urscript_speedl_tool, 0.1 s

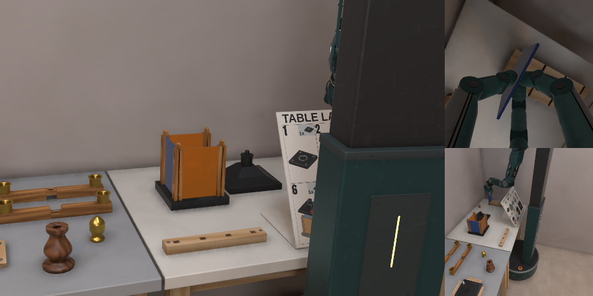R 389 465 1656, 30 94 18, 35 6 -93, 1, tips 0 -11 153, 6 4 152, -7 4 152. Base. Camera 1350, 2 31 95, 100 -5 0

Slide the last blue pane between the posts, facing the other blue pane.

speedl(in_tool([0.023, -0.006, -0.088, 0.00, 0.00, 0.00]), a=5)
rq_move(255)
set_thumb([0.000, 0.000, 0.000])
set_index([0.000, 0.000, 0.000])
set_middle([-0.003, -0.004, 0.011])
set_base([0.000, 0.000, 0.00])
